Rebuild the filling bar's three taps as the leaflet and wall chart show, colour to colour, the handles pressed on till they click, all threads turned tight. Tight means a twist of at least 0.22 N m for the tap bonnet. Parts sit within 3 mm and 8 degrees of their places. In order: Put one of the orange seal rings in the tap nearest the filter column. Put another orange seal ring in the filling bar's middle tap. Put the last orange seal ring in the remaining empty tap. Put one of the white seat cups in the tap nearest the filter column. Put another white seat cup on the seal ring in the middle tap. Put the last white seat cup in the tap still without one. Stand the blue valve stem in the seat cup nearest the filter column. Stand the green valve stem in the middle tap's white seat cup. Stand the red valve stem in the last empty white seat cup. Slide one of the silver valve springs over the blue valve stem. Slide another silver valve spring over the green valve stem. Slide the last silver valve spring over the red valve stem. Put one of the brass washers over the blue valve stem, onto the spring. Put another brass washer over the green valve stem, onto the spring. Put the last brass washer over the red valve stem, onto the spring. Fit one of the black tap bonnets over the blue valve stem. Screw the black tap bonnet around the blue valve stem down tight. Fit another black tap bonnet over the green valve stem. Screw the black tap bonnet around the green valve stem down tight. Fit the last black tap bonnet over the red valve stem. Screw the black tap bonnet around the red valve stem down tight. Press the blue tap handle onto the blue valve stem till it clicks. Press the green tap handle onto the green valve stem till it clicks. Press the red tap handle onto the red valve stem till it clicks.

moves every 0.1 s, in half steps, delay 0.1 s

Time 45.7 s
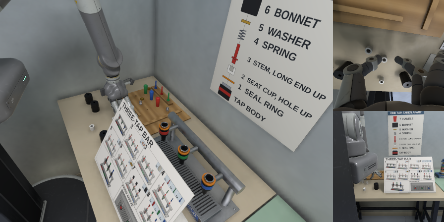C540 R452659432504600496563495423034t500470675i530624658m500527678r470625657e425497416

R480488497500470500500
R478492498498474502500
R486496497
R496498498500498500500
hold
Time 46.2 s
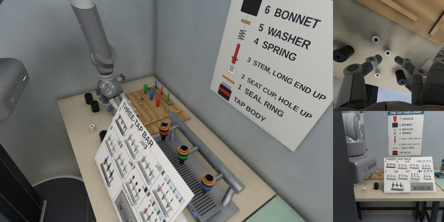C540 R447657432504600496580495441034t500470675i530624658m500527678r470625657e423493414

R500500500500500500500
hold
hold
R502516500
R502534498
R502542498
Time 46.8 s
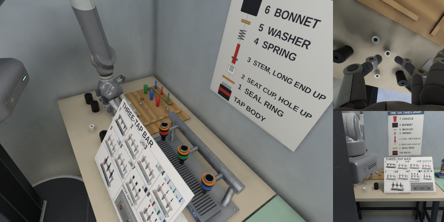C540 R447659432504600496580495441034t500470675i530624658m500527678r470625657e423494415

R500540500
R498530500
R500520500
R500510500
hold
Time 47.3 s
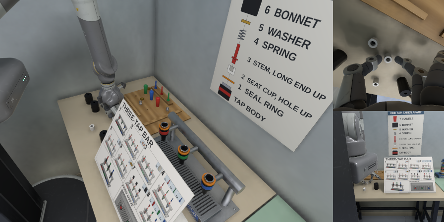C540 R447668432504600496580495441034t500470675i530624658m500527678r470625657e427502420

hold
Rt500503500i500501499m500497500
Rt500511500m500489500
Rt500502500i500500499m500497499r500499501
Rt500501500i500501499m500499500r500499500
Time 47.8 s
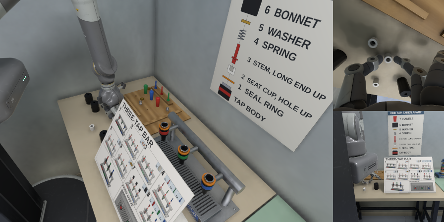C540 R447668432504600496580495441023t500475676i530623658m500522678r470625657e426502420

Rt500504500i500502498m500496500
Rt500504501m500497501r500501499
Rt500504500m500496500
Rt500500499m500499500
Rt500503499i500502498m500494498r500497503
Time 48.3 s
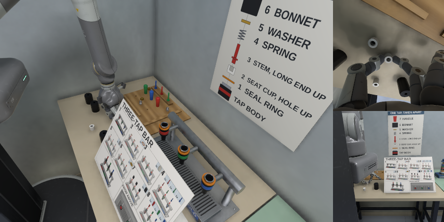C540 R447668432504600497580494441019t500478676i530621660m500520678r470625656e426502420

Rt500505498i500498502m500489496r500493506
Rt500507498i500493505m500488496r500493506
Rt500508498i500492507m500489496r500492506
Ri500492506r500492506
Ri500492505r500492506
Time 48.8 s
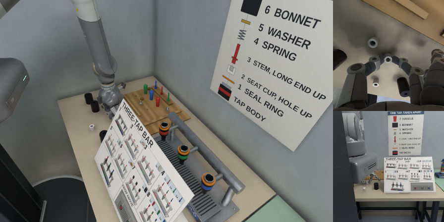C540 R447668432504600496580495441017t500478676i530614666m500518678r470617663e426502420

Ri500492505r500492505
R500496500i500493504r500492505
R500480500i500492504r500492505
R502460498i500493504r500492505
R512434493i500493503r500492505
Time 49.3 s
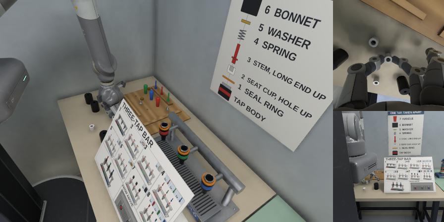C540 R447665432504600496580495441017t500478676i530602673m500518678r470605671e426501419

R523416488i500494503r500494503
R539410479
R554414470
R566422461r500498501
R573430455e505470421
